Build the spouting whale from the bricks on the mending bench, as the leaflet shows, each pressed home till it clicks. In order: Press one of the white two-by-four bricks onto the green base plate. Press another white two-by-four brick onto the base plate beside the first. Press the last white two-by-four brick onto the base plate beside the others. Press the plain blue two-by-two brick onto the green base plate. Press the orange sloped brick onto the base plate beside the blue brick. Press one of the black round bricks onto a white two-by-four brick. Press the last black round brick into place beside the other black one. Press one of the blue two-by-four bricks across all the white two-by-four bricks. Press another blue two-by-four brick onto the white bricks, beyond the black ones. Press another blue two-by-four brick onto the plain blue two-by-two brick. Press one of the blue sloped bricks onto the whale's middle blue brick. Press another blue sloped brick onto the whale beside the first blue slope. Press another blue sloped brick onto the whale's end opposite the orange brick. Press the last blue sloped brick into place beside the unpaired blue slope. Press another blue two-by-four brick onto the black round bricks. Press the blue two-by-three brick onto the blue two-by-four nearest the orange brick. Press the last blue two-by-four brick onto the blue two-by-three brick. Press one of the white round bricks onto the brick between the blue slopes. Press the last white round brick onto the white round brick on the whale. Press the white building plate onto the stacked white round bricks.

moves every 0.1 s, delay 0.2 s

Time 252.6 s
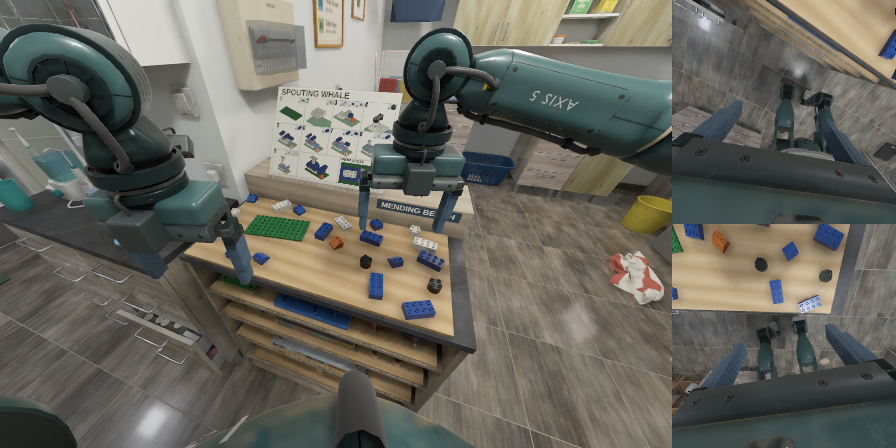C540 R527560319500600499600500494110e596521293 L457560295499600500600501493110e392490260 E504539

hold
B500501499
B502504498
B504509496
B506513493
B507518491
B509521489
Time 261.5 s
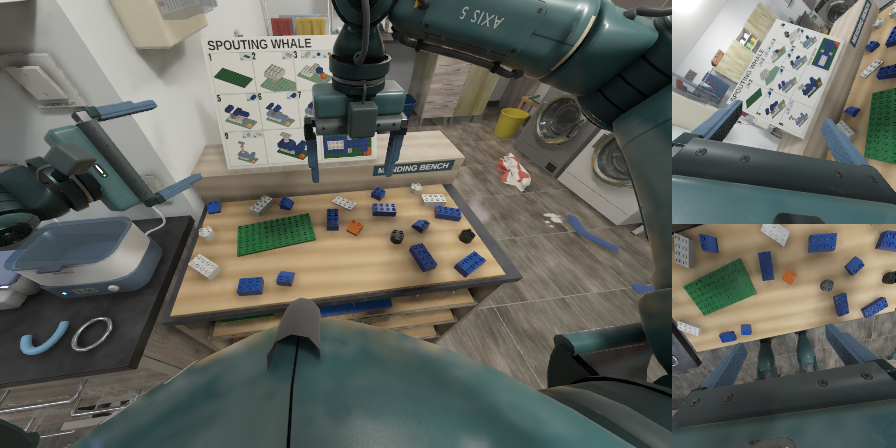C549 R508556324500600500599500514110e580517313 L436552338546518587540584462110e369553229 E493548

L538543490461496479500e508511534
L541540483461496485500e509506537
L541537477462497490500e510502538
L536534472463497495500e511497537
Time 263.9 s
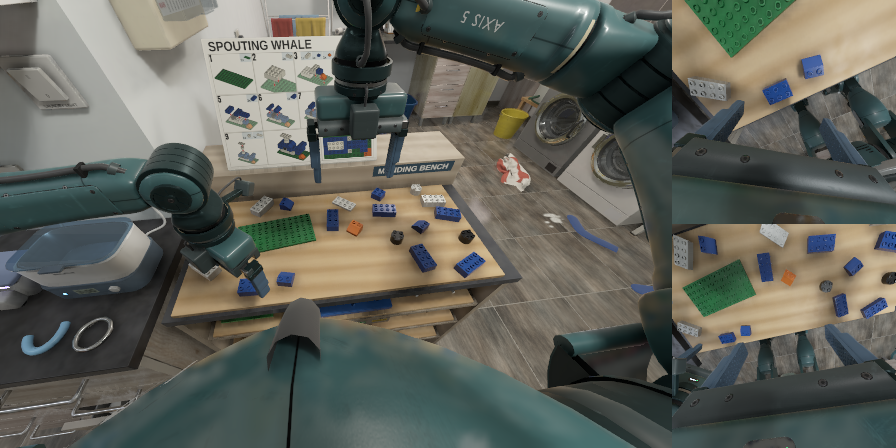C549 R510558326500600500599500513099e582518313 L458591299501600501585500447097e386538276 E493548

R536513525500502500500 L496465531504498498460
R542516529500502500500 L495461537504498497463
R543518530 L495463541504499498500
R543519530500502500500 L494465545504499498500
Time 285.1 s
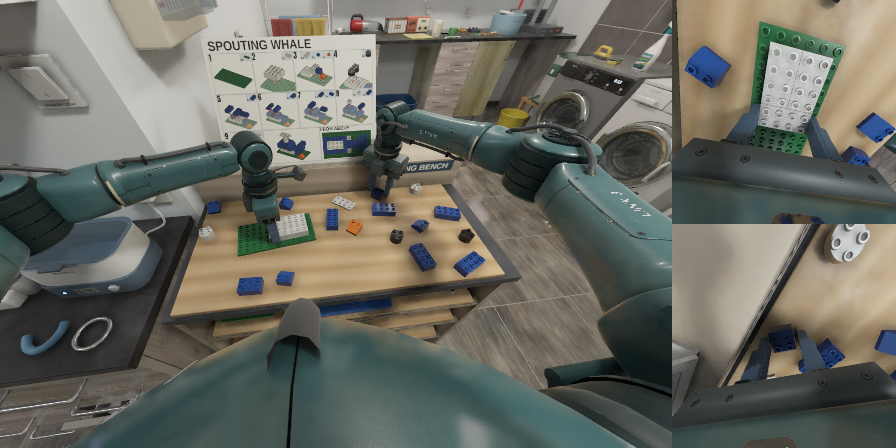C549 R532609377499600500581501441038e576546317 L462609341500600500527500404062e405547292 E493548

hold
L500500501
hold
hold
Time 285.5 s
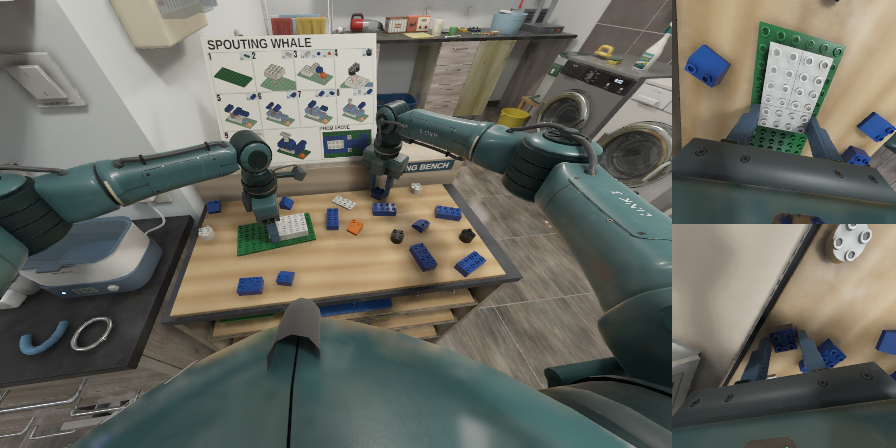C549 R532609377499600500581501441038e576546316 L462608340500600500527500404062e405547292 E493548

hold
R500501500500500500462 L500499500500500500510
L500499500500500500508
R500500500
R500499500 L500497500
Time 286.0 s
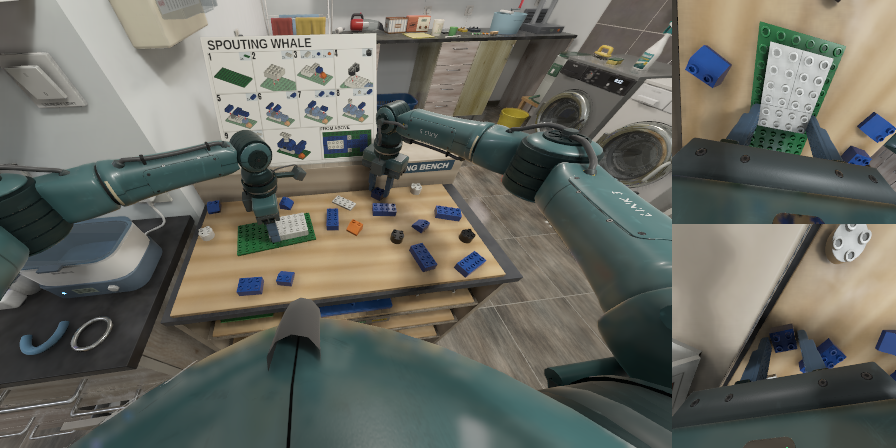C549 R532609377499600500581501441031e576546316 L462608341500600500527500404070e405547292 E493548

R500494500 L500490500
R498488499 L500483499e498489500
R491482495500503500500 L498479491500496500500e494486498
R481479490500506500500 L495477482500491500500
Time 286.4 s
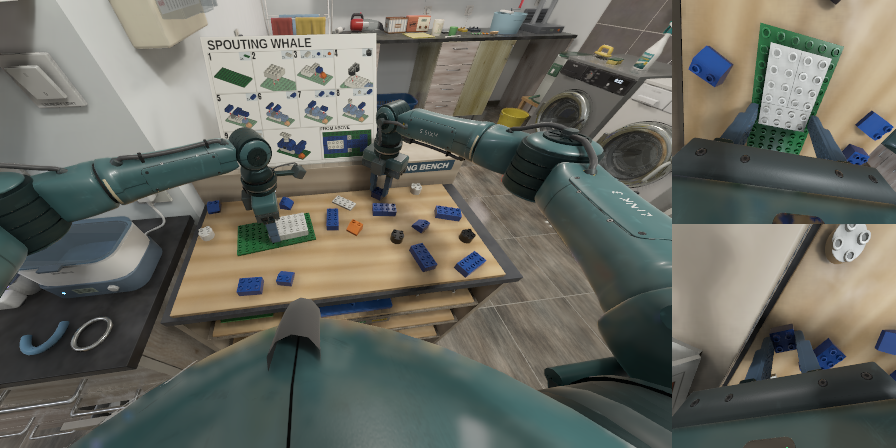C549 R532608377499600500581501441030e576545316 L462606341500600500527500404070e405546292 E493548

R468480485500508500500 L491480469500487500500
R459483480500509500500e486488504 L488485459500485500500
R454487477500510500500 L487490453500485500500
R454490477500510500500 L486494451499485500500
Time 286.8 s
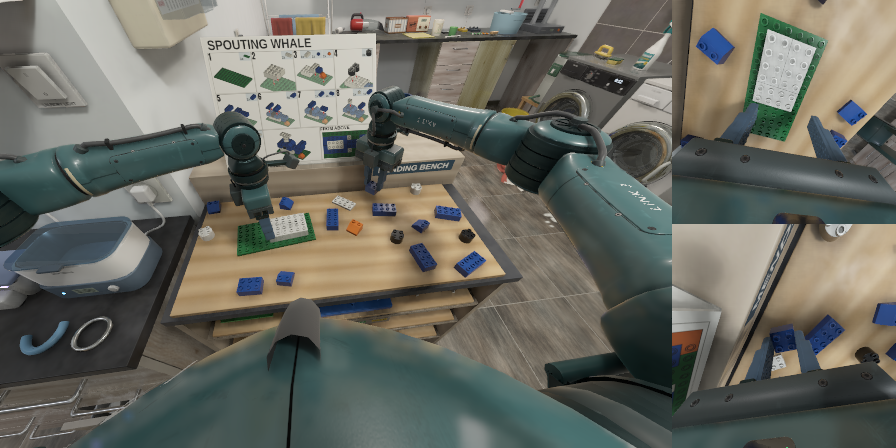C549 R522600373499600500575501434030e573540317 L460597331500600501541501409070e397540287 E493548

R454492477499510500500 L487496451499485500500
R453493477499510500500 L487499451499484500500e475498474
R453495477500509500500 L487500454499484500500e478496475
R453496477500509500500 L488501458499485500500
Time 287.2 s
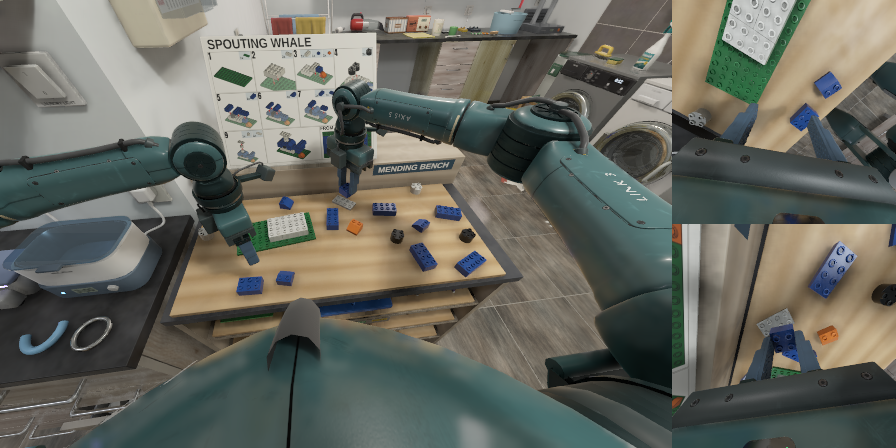C549 R506595364500600500566500425030e566538319 L455594313500600501557501418070e388540279 E493548

R454498477500510501500 L491501465499485500500
R453497477500510501500 L493501473500485500500
R453499477500510501500 L496501482500488500500
R453500477500510500500 L497501489499492500500
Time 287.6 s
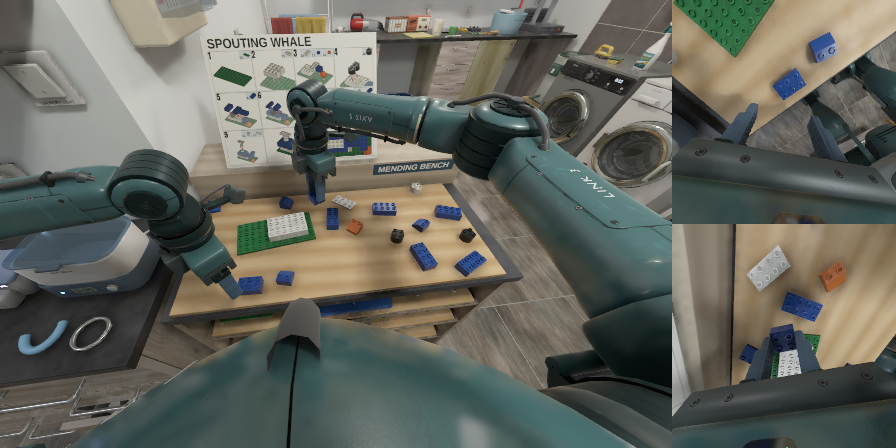C549 R484593353500600500553500415030e549537318 L450594294500600500576500435070e379539267 E493548

R455502478500510500500 L499501495499495500500
R460504480500509500500
R467506484500509500500
R473507486500509501500
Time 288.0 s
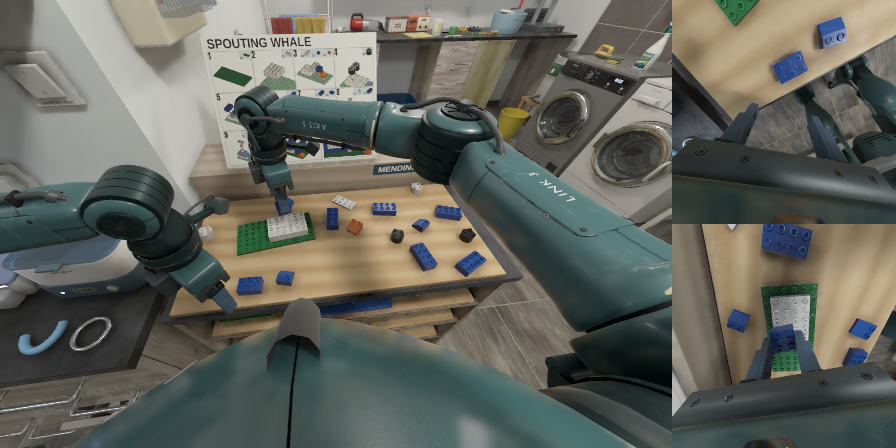C549 R467593344500600500542500409030e537537316 L449594290500600500583500444070e378539266 E493548

R482508491500508501500
R490509495500506500500
R495509498
R498509499
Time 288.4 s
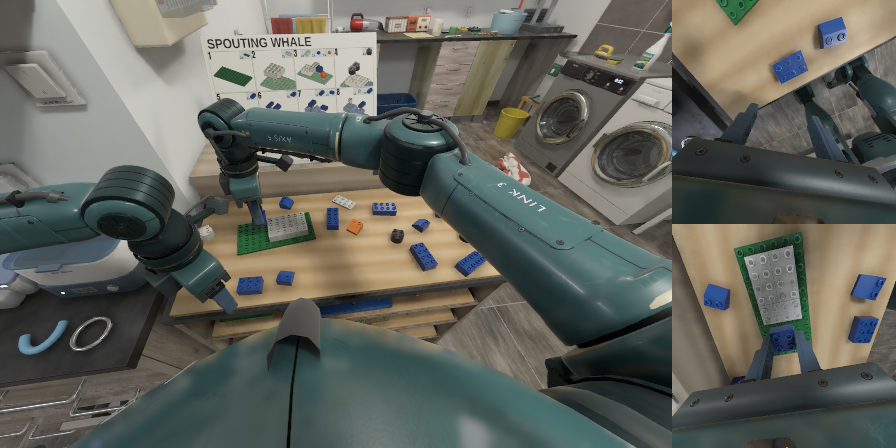C549 R455596338499600500529500404030e525539312 L449594290500600500583500444070e378539266 E493548

R500507500
R501505500
hold
hold
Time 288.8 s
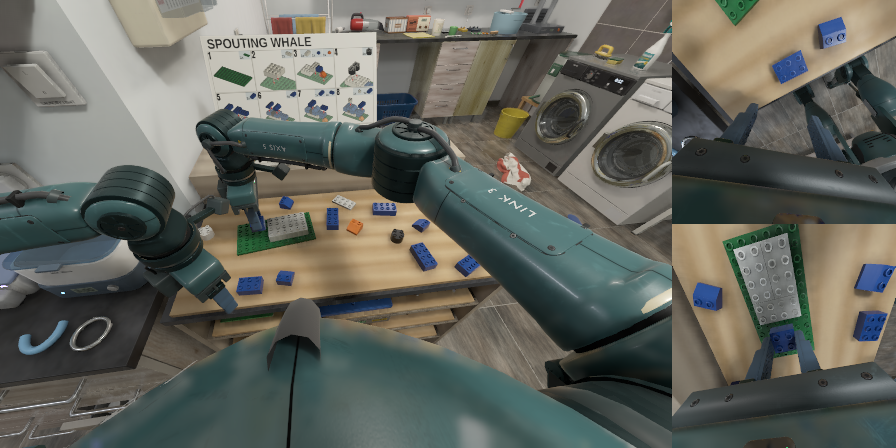C549 R454600337500600500527500404030e524541311 L449594290500600500583500444070e378539266 E493548

hold
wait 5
R500506501
R500511501
R501513500
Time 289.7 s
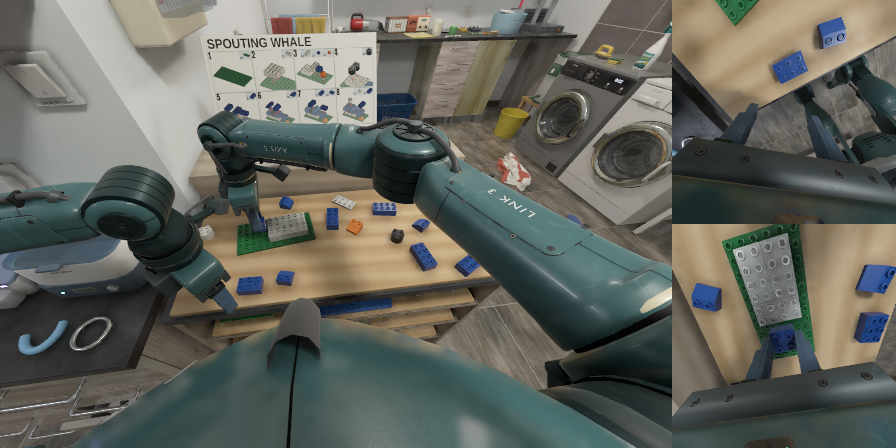C549 R454600337500600500528500404030e524541311 L449594290500600500583500444070e378539266 E493548

R502510500
R502509501
R501509501
R501511500
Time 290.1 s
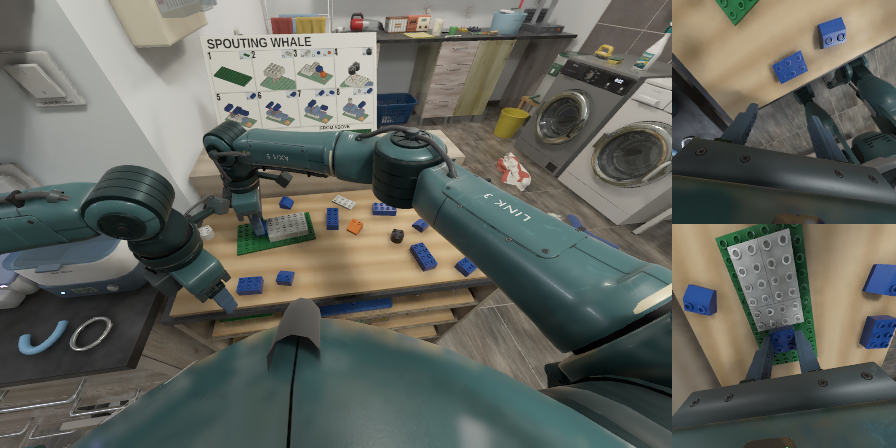C549 R455605338500600500528500404030e525543311 L449594290500600500583500444070e378539266 E493548

R501512500
R502512500500500499500
R501509500
R501505500500500500500
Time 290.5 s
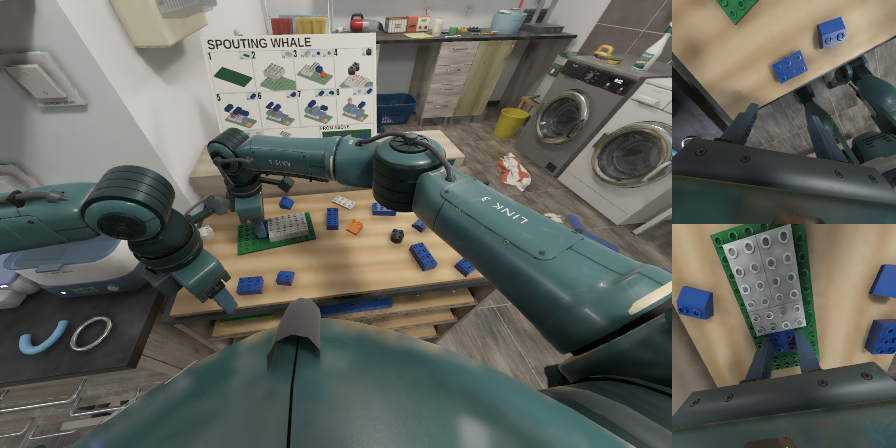C549 R454607338499600500528500404030e524545311 L449594290500600500583500444070e378539266 E493548

R500501500
R499500500
hold
hold
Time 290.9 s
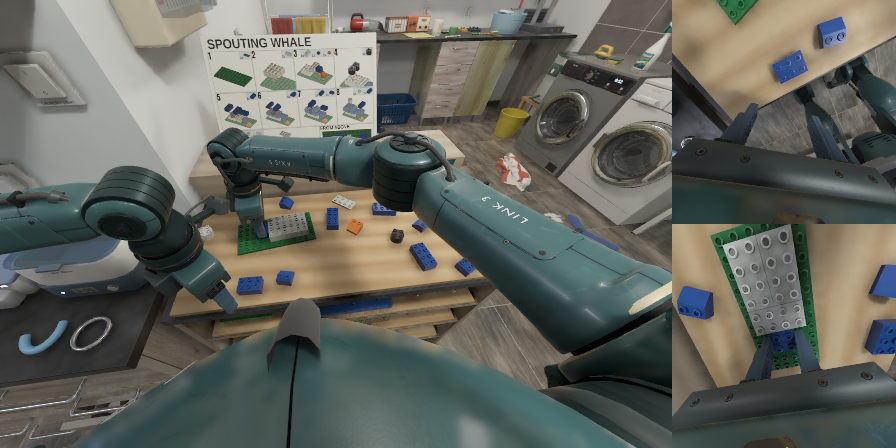C549 R455607338500600500528500404030e525544311 L449594290500600500583500444070e378539266 E493548

hold
R500500500500500500511 L500500500500500500471
R500499500
hold
R500497500 L501500501
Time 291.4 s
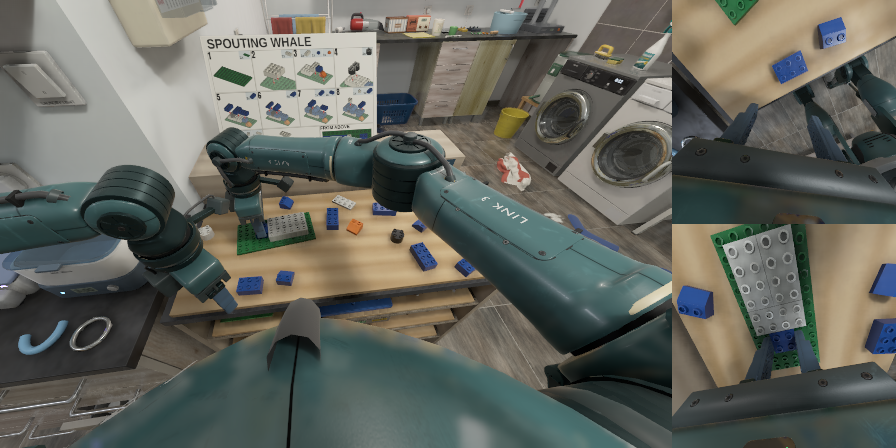C549 R454607338500600500528500404031e524544311 L449594290500600500583500444069e378539266 E493548

R500493500 L503500502
R503488500 L504500503
R515485500500499501500 L505500505
R529485500500497501500 L507499506
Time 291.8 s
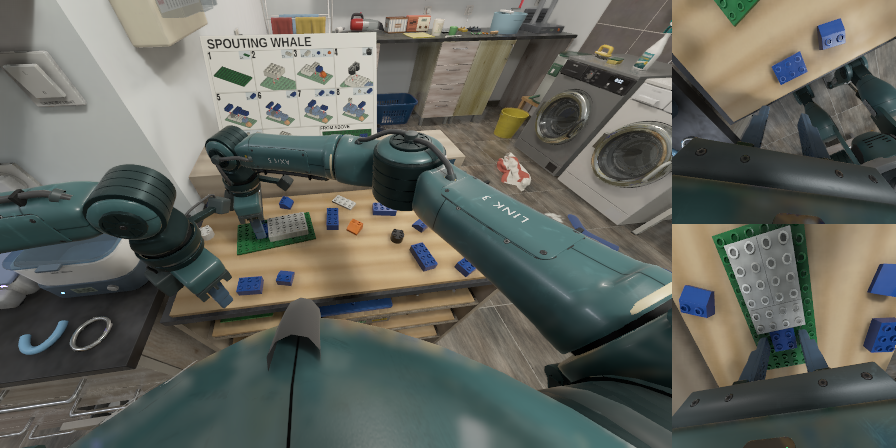C549 R454605338500600500528500404041e525543311 L450594291500600500583500444041e379539267 E493548

R543488500500496500500 L510499508
R552490500500496500500 L511499509
R556493499499496500500 L513500511
R558495499499496499500 L516500513
